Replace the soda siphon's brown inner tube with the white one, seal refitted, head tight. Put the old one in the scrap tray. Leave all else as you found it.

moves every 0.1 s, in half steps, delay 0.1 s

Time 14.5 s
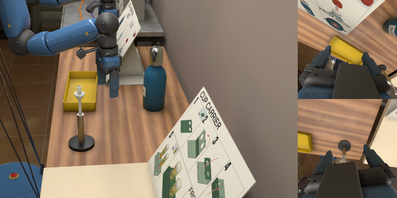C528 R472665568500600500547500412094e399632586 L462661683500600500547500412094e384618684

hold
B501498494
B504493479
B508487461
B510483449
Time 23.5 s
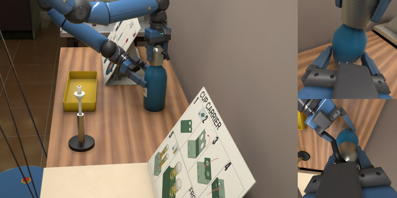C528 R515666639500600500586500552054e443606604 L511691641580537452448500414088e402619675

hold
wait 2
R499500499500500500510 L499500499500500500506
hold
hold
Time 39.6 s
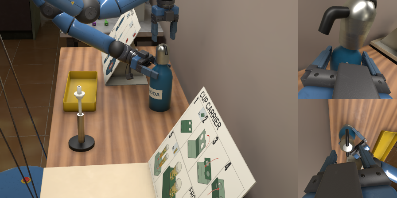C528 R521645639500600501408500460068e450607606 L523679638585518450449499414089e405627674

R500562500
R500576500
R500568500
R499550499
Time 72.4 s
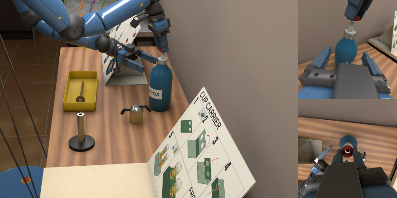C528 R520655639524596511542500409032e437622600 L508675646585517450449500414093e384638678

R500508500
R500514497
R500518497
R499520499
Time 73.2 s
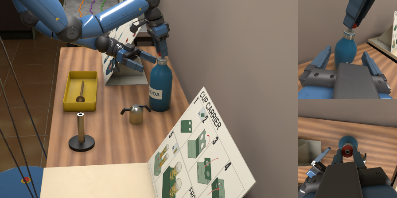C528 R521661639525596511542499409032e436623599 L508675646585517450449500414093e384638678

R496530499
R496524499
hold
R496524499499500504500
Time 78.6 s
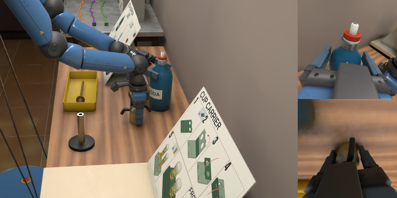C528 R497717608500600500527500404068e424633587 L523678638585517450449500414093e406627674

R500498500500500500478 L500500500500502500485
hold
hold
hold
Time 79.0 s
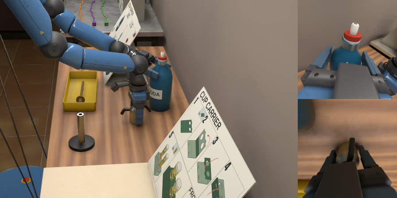C528 R497717608500600500527500404058e424633587 L523678638584517449448500414089e406626674

hold
hold
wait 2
R500480500
R500456500
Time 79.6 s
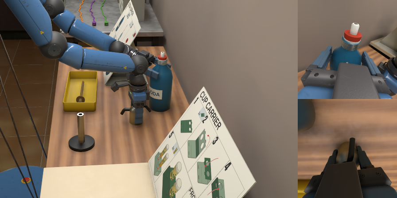C528 R497715608500600500527500404054e423633587 L523678638584517449448500414089e406626674

R500428500
R500404500
R501392501
R503392506500500500500
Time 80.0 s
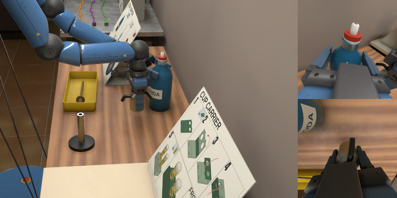C528 R497696608500600500527500404054e420635586 L523678638584517449448500414089e406626674

R511394517501500496500
R521396527503500494500
R528400537504500490500
R534404543506500489500
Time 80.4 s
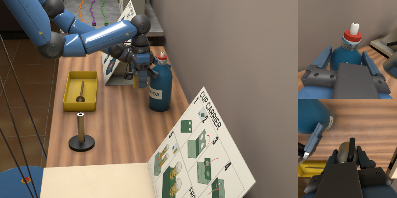C528 R501673613506600502527501404054e424633588 L523678638584517449448500414089e406626674

R534406545506500489500
R535408547503500489500
R539422551501500493500
R544440558500500500500
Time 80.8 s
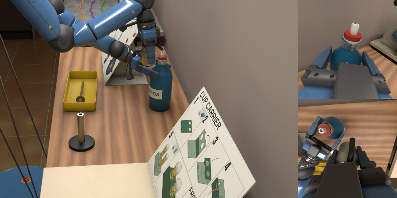C528 R510654624513599505527501404054e433627594 L523678638584517449448500414089e406626674

R545468562497500511500
R546492564494500517500
R539510551494500517500
R525520534497500511500
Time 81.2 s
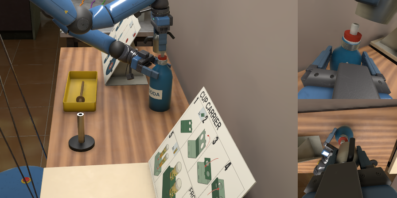C528 R519651637502600501527500404054e447611604 L523678638584517449448500414089e406626674

R511528514499500504500
R501530501
R499518499
hold
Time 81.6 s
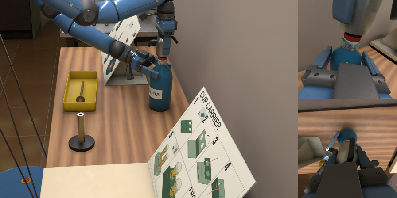C528 R521657639500600500527500404054e449609606 L523678638584517449448500414089e406626674

hold
R497512500
R497522500
R497524500
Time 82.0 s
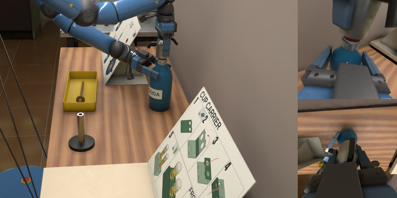C528 R521660639500600500527500404054e449609605 L523678638584517449448500414089e406626674

R497522500
R497520500
R500516500500506500500
R500506500500546500500
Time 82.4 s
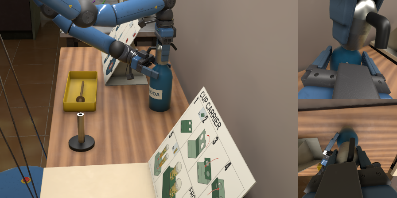C528 R521664639500600500525500403055e448610605 L523678638584517449448500414089e406626674

R500504500500588500500
R499504501500604500500
R499504501500608500500
R499504501499610501500
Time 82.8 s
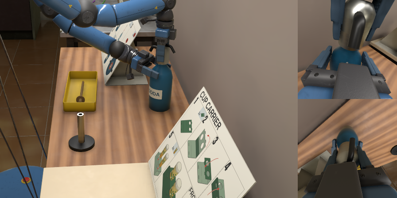C528 R521664639500600500455500411054e448610605 L523678638584517449448500414089e406626674

R499504501499604501500
R499504501499564501500
R499504501499522501500
hold
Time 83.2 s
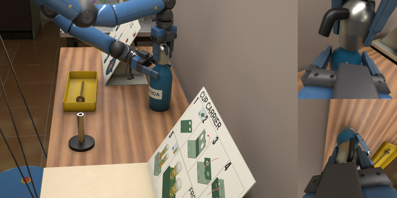C528 R521664639500600500418500443054e448610605 L523678638584517449448500414089e406626674

hold
R500498500500500500500
hold
hold
hold
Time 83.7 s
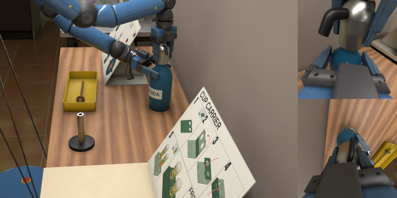C528 R521664639500600500418501443054e448610605 L523678638584517449448500414089e406626674

hold
hold
hold
hold
R500498500500500500510
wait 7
R497498500
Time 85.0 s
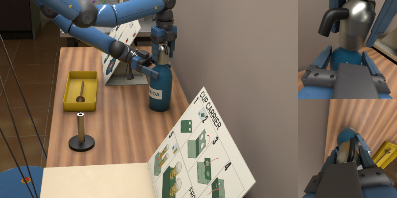C528 R521664639500600500418501443064e448610605 L523678638584517449448500414089e406626674

R497488500499502501500
R497472500
R500446500
R496430501501498499460
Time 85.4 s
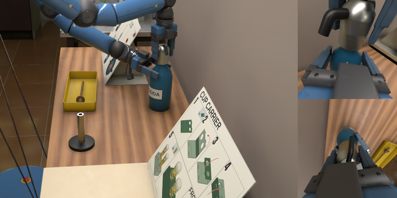C528 R520660639500600500417500444064e449609606 L523678638584517449448500414089e406626674

R483432508503494494460
R466446517504490490460
R452470525506484486500
R449490528507482484460
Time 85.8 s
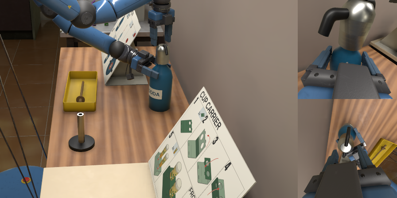C528 R516646642506600503421507439044e443615606 L523678638584517449448500414089e406626674

R459498524506486489469
R473498515504492493500
R487500507503496497500
hold
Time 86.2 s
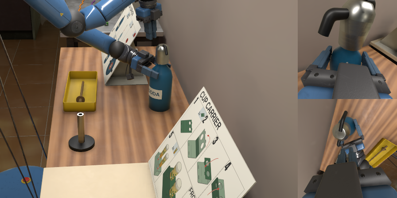C528 R508645647514599508428515433002e437620605 L523678638584517449448500414089e406626674

R500500500500500500500
hold
R499498499
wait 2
R500502500
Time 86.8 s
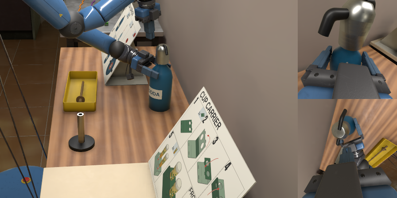C528 R508645646514599508428515432002e437620605 L523678638584517449448500414089e406626674

R500514500497496506500
R499528501493492510500
R500548503490486515500
R507560507487480518500
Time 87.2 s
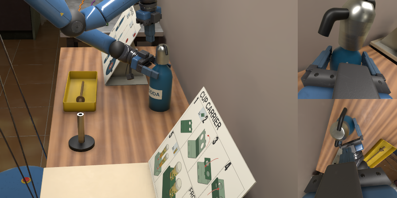C528 R508652647506600504432507427002e439618607 L523678638584517449448500414089e406626674

R534542523491476511500
R561516541497474503500
R568502532500476500500
R565498509501478499500
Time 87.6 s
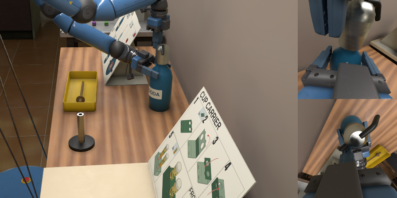C528 R519658653500600500446499416002e450604613 L523678638584517449448500414089e406626674

R565498492501480499500
R562498472501480499500
R560498441501476496500
R544500417501472496500
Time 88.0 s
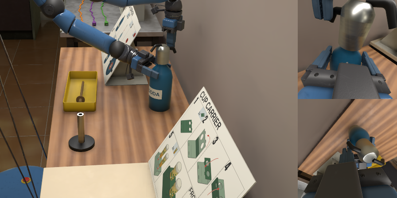C528 R532658647500600500461501408002e460588612 L523678638584517449448500415089e406626674

R512500412499472499500
R484502415499476501500
R457504430499476501500
R434504447499476501500
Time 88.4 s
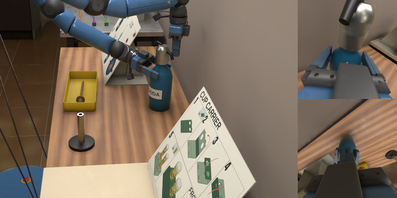C528 R531658630501600501480501402002e455604602 L523678637584517449448501415089e406626674

R417504470499474501500 L500502503
R405502501500472500500
R406504536499472499500
R426504567499470501500
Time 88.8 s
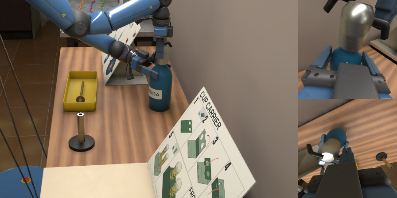C528 R512658629502600501500501400002e440620599 L523678638584517449448500415089e406626674

R458502589499470504500
R499502599499470504500
R532502589500470503500
R558502564501474501500
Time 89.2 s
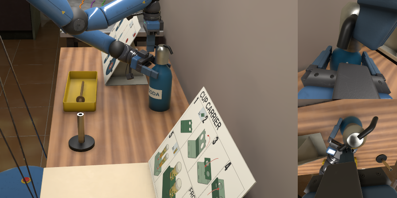C528 R511659648500600500523500403002e443614609 L523678638584517449448500415089e406626674

R572500539500476500500
R572498510501478499500
R571496486503478497500
R569498468503478494500
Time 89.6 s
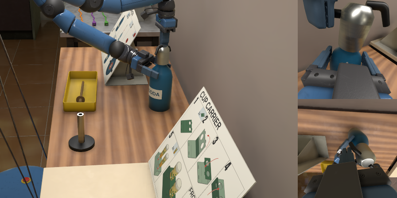C528 R526659652500600500540500408002e456594614 L523678638584517449448500414089e406626674

R556500440500476497500
R539502414500472500500
R513502417500476500500
R488504431499480501500
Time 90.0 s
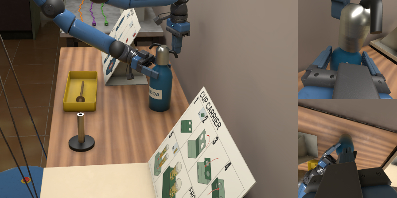C528 R535658637501600501557500418002e460593606 L523678638584517449448500415089e406626674

R471504442499482501500
R452504452497480500500
R428504461497476500500
R412504480499474501500
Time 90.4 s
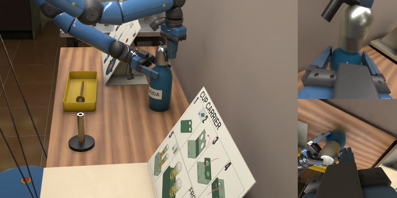C528 R525659627501600500569499428002e450611599 L523678638584517449448500415089e406626674

R404502514499472501500
R413502549499470501500
R437504579500470503500
R471504596499470504500
